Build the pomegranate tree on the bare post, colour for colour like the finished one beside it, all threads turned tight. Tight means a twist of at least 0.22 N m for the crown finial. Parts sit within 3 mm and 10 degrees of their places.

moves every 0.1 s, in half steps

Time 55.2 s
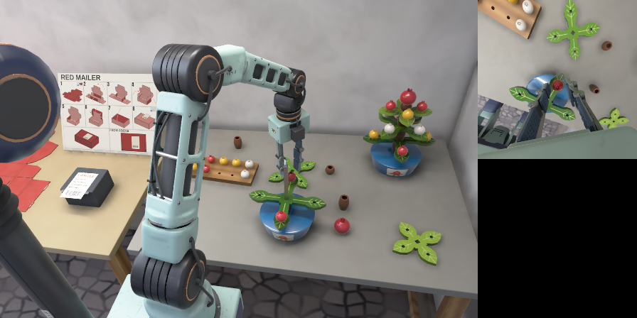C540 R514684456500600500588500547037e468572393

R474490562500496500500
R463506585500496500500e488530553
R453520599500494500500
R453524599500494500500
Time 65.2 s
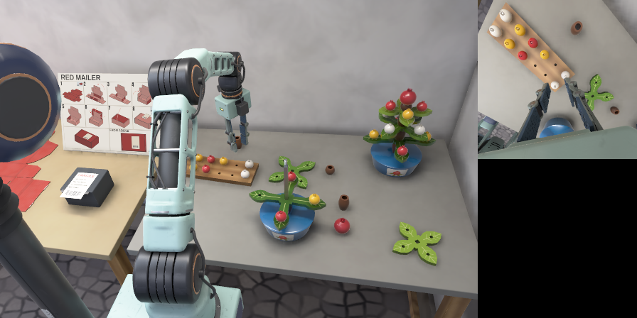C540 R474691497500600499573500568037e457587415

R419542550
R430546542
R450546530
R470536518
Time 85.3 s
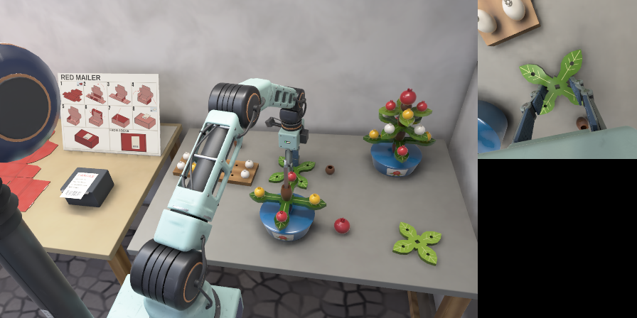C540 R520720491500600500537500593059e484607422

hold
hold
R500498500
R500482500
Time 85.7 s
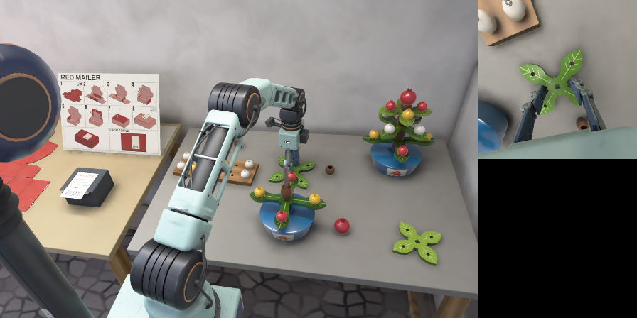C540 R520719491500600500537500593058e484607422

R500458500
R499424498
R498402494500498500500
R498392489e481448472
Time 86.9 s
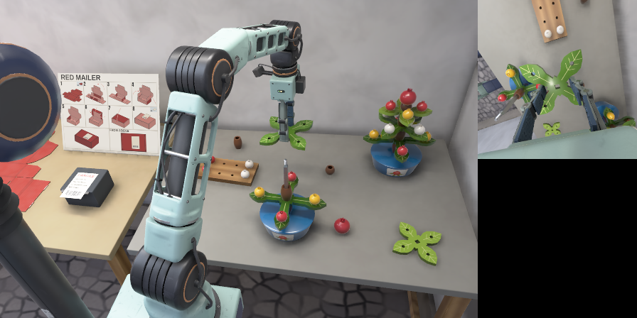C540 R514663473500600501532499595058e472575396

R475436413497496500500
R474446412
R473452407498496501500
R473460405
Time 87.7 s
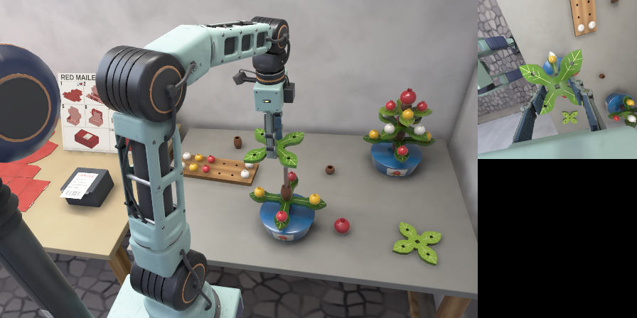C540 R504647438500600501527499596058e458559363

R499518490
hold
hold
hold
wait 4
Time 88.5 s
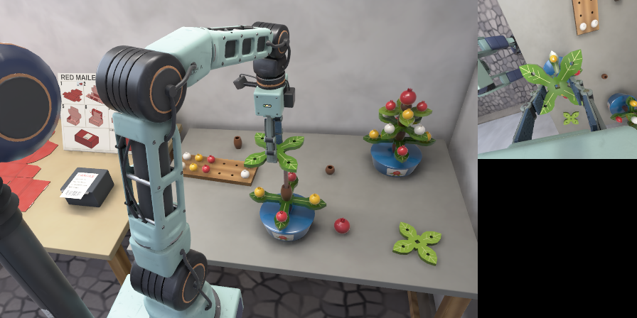C540 R504650437500600500527500596058e458559363

R513502497
R525506492
R530512492502500499500
R526518493
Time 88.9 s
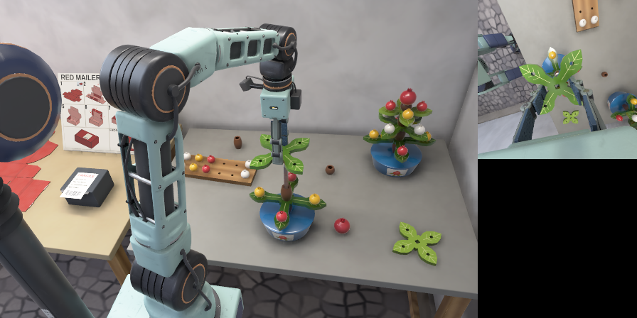C540 R507651436500600500527500596058e459560364

R515520495
R506518498
R500514500
R500512500
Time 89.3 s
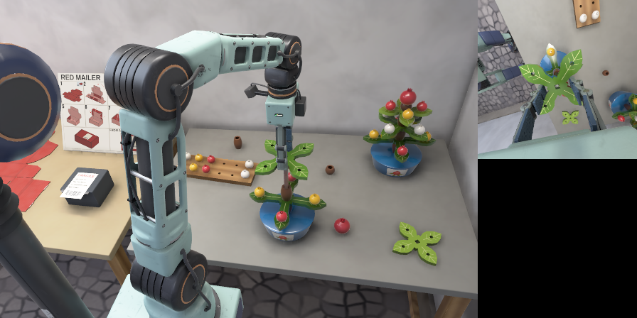C540 R510655435501600501527499596058e460560365

hold
hold
hold
hold
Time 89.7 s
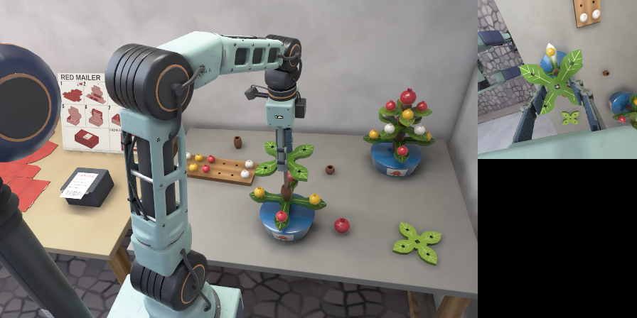C540 R510656435501600501527499596058e460560365

R500510500
R500522500
R500528500
R500532500
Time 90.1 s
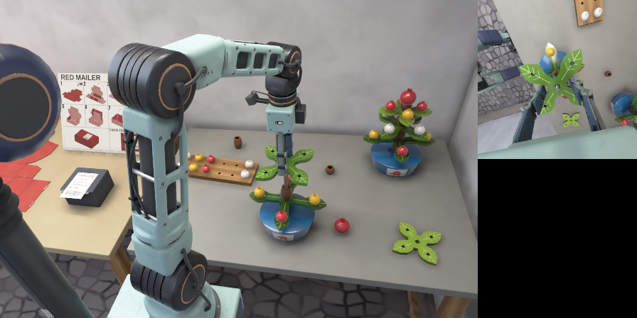C540 R510661435501600501527499596058e461560367

R498550501
R498564501
R498570501
R498562501
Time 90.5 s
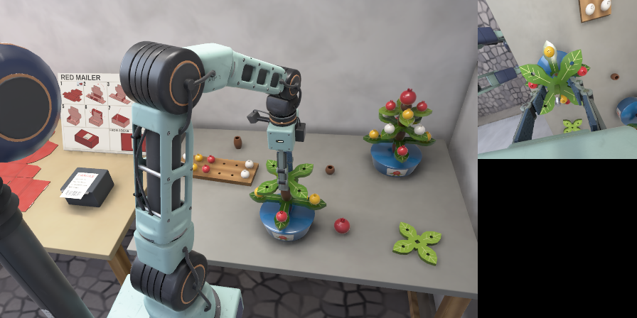C540 R510675435501600501527499596058e463562371

R498544501
R498526501
hold
hold
hold
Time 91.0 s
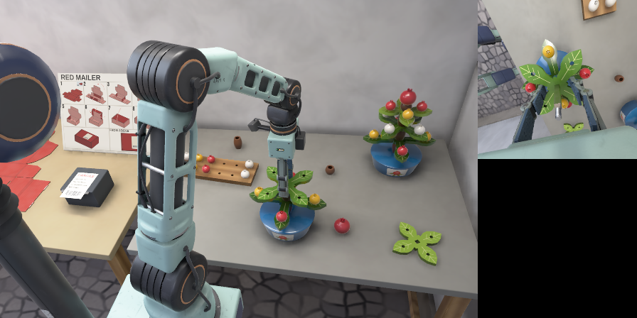C540 R510680435501600501527499596058e465563374

R498504501500500500514
hold
hold
hold
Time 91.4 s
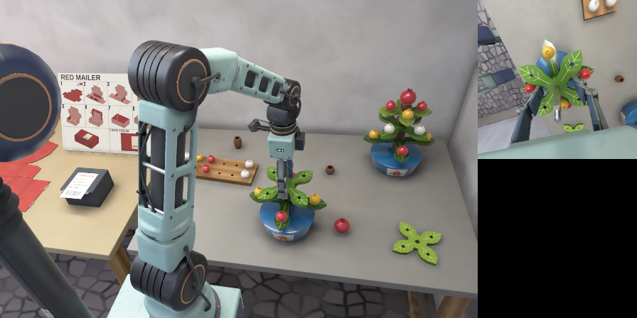C540 R510680435501600501527499596072e465563374

hold
hold
R500490500
R500470500
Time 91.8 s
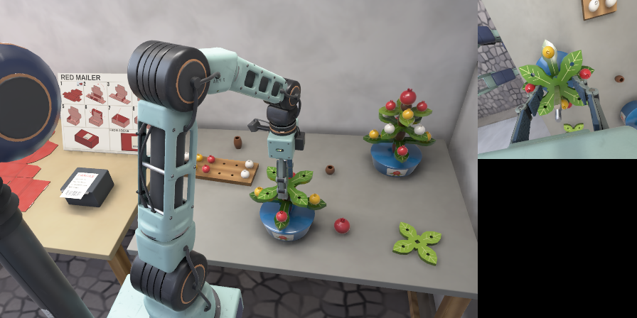C540 R510679435501600501527499596072e465563374

R497456503
R491452508500502500500
R476462521500506500500
R453482538500514500500
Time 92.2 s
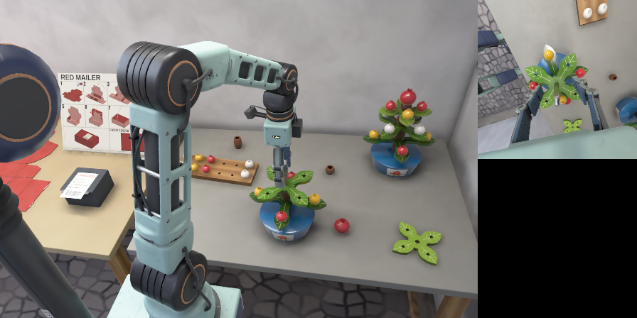C540 R507670437501600501529499596072e462561370

R437500555500522500500
R429514564500530500500
R431524567501534502500
R435532575501536502500
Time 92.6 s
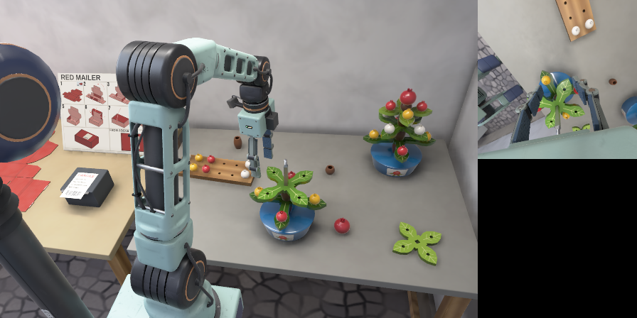C540 R493672450501600500548499588072e461563377

R446538578501536502466
R459546581501536502500e495532576
R470554582501536502500e494540582
R477558581501536502500e496546581
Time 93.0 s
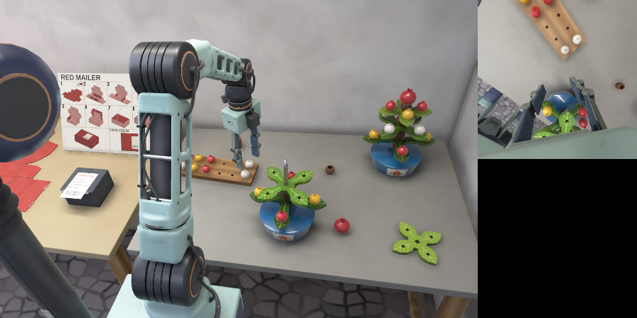C540 R483682467501600499570500571055e460570393

R482560577501536502500
R485564571503534500500
R487566561503530500500
R491556542503520500500
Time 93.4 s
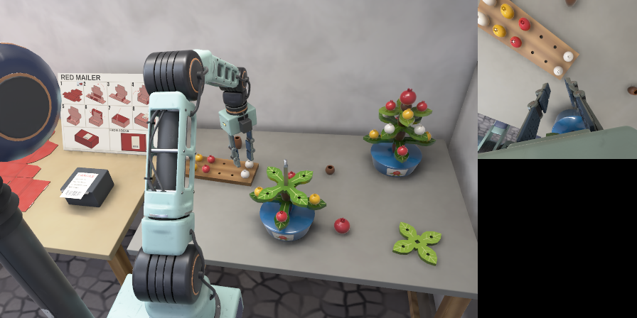C540 R479696482500600499586500552038e459582409

R498542523503512500500
R501528510
R501514502
hold
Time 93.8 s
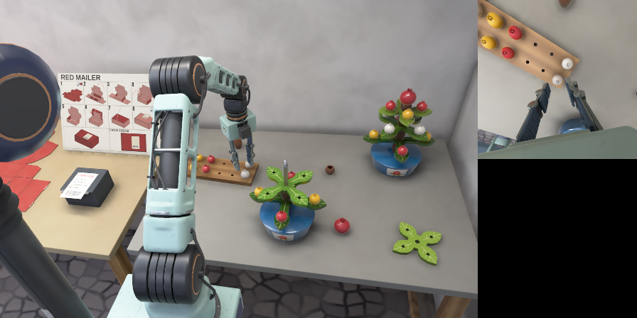C540 R479703486500600500588500547038e459586413

hold
R500500500
hold
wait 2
R500516500
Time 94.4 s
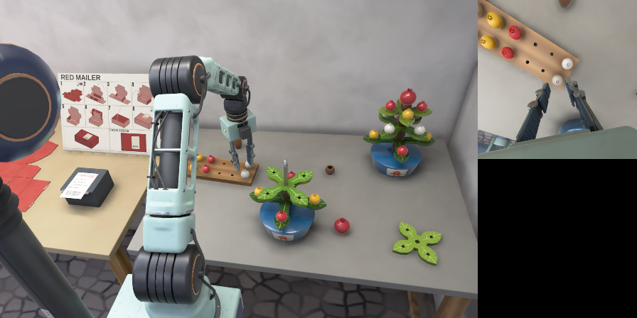C540 R479703486500600500588500547038e459586413

R500532500
R500546500
R500544500
R500534500
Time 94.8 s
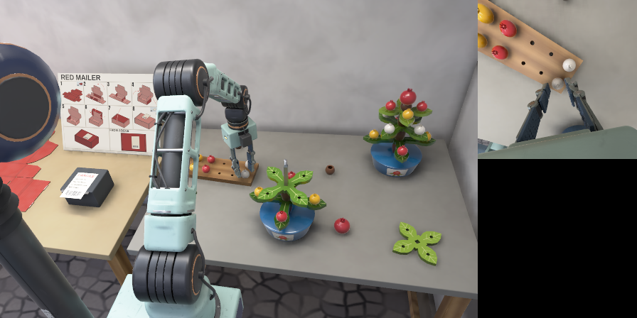C540 R479712485500600500588500547038e460589417

R500520500
R500510500
hold
hold
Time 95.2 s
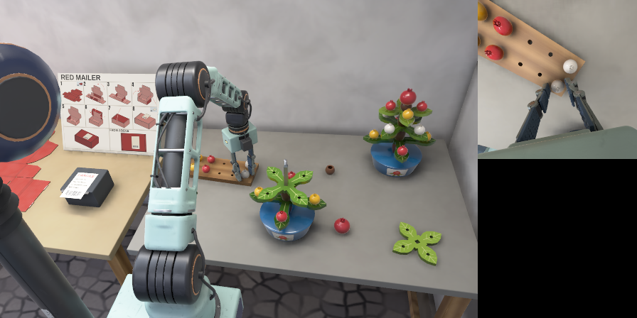C540 R479714485500600500588500547038e460590418

R500498500500500500482
hold
hold
hold
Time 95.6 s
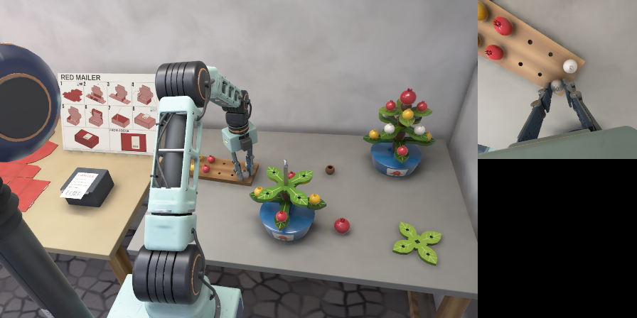C540 R479714485500600500588500547028e460590417

hold
hold
R500498500500500500493
R500484500
R502464499
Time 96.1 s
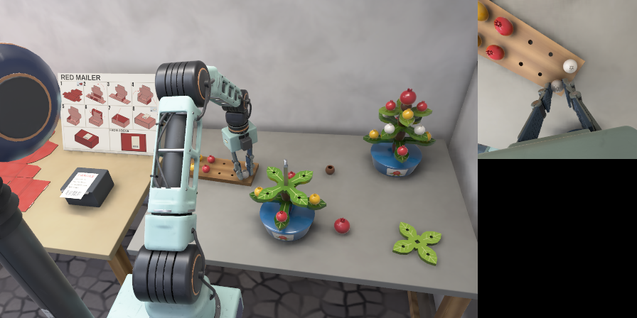C540 R479714485500600500588500547027e460590417

R512444495
R525432489
R548428479
R569430472
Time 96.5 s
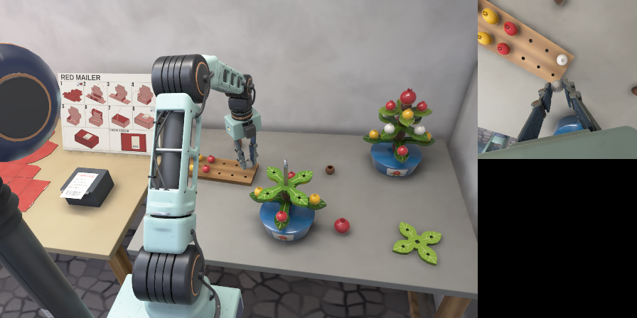C540 R485699483500600500588499547027e461583411

R579436463
R581440456
R579442447
R576446442
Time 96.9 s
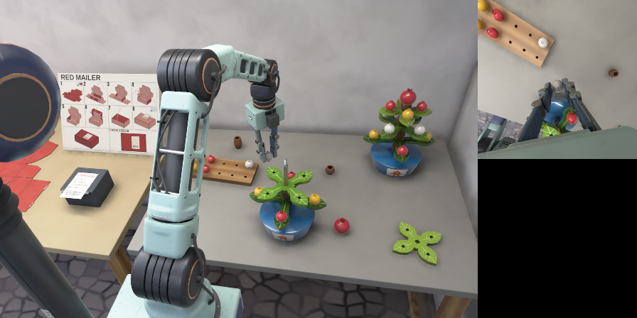C540 R502686474500600501588500547027e467577402

R572448437
R569450433
R567450431
R565450425
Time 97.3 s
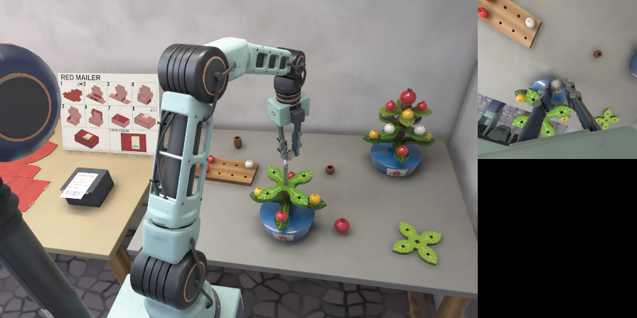C540 R517675460500600501588500547027e471571391

R558452420
R547456417
R527462413497500500500
R505468411
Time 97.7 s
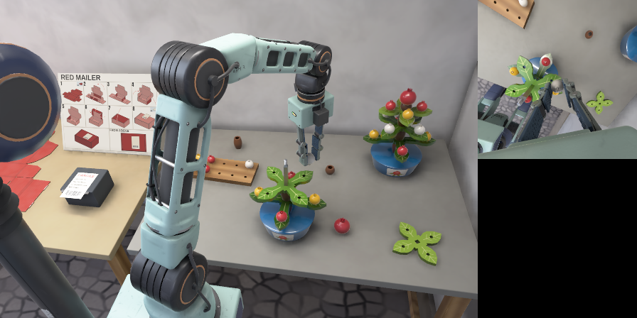C540 R527665442500600501588500547027e470566380

R476482412
R455498420
R452516438
R463528455
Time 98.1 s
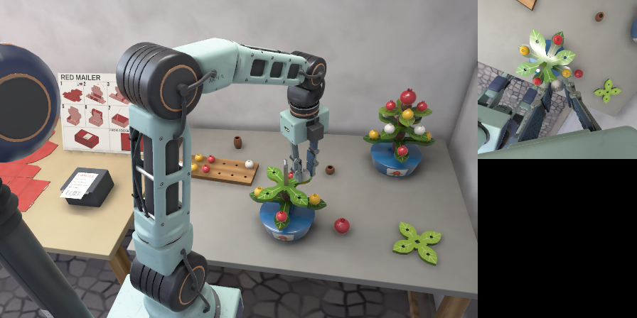C540 R520664425500600501588499547027e462560366

R480526477
R493520492
hold
R500504500
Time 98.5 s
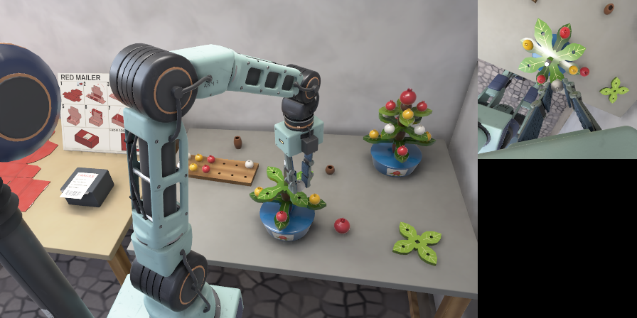C540 R517668422500600500588500547027e462560365

hold
hold
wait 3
R500514500
R500530500
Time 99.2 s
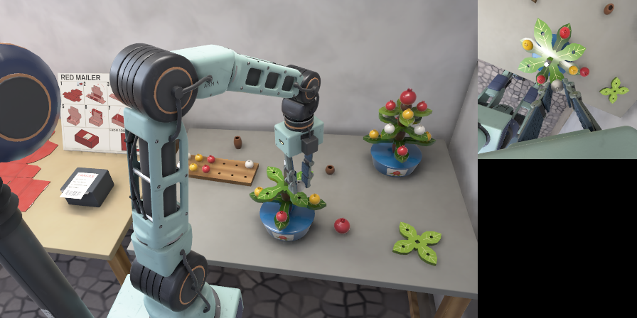C540 R517669422500600500588500547027e462560365

R500534500
R500526500
R500520500
R500516500
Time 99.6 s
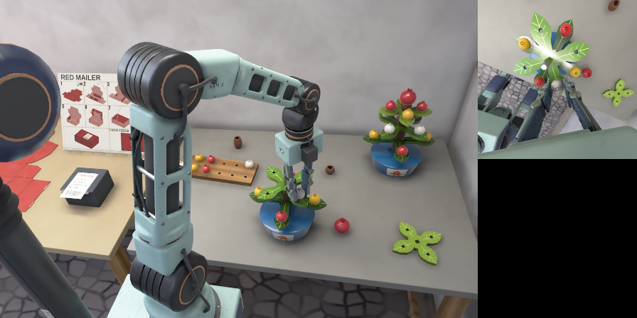C540 R517675422500600500588500547027e464561368

R500508500
hold
hold
R498500501500500500510
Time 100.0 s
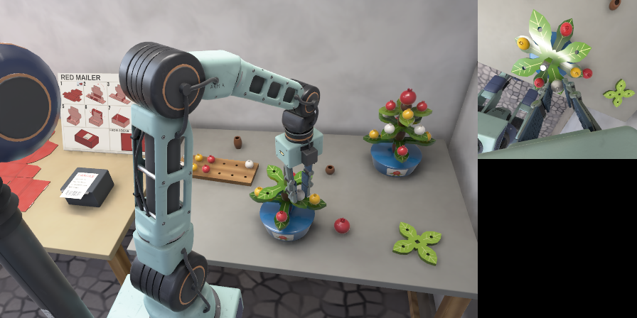C540 R517676422500600500588500547027e464561368

hold
hold
hold
R502490499
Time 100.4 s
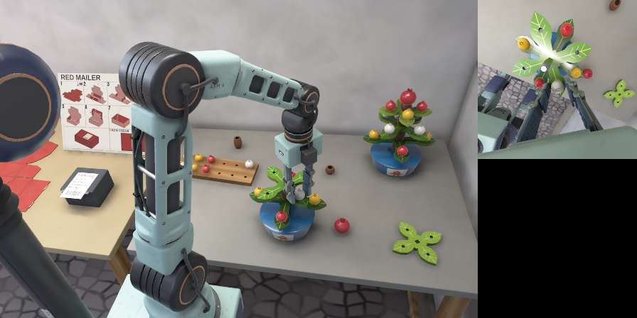C540 R517676422500600500588500547037e464561368

R502470499
R500440503
R501412510
R505402524
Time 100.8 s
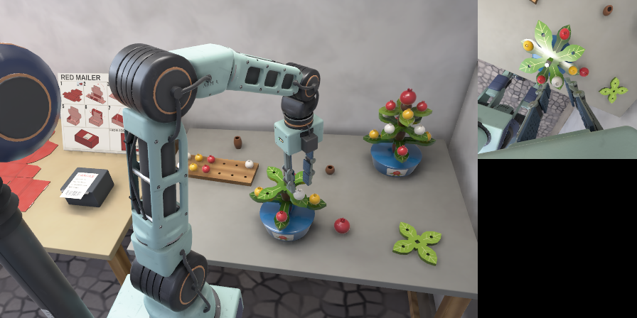C540 R517664423500600500588500547037e461560364

R511406540
R510428555
R505452567
R494482579
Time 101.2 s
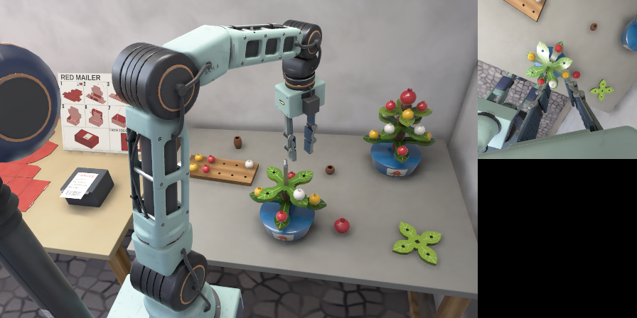C540 R519648434500600500588500547037e463561368

R481514591
R471538594
R465554591
R463560585e501526562
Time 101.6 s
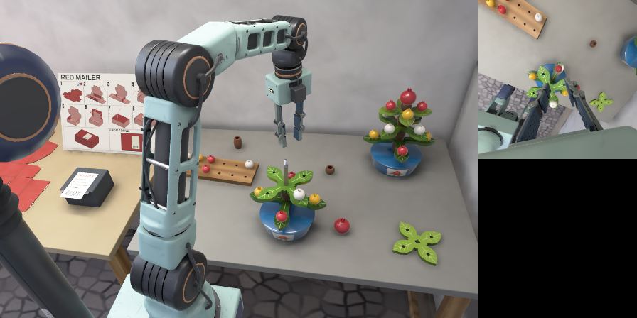C540 R513655453500600499588501547037e466565381

R460562582
R458566579
R456566578
R454566575
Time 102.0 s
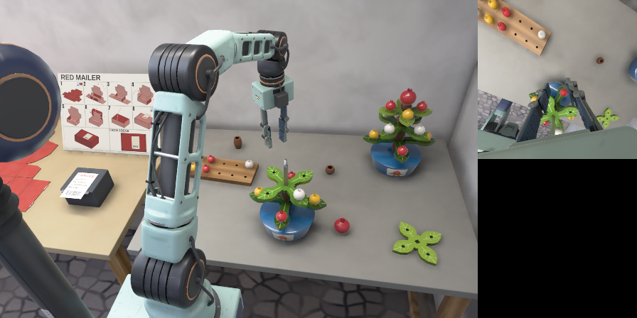C540 R506667468500600499588501547037e466573395

R451566572
R451568569
R450568567503500500500
R449570566
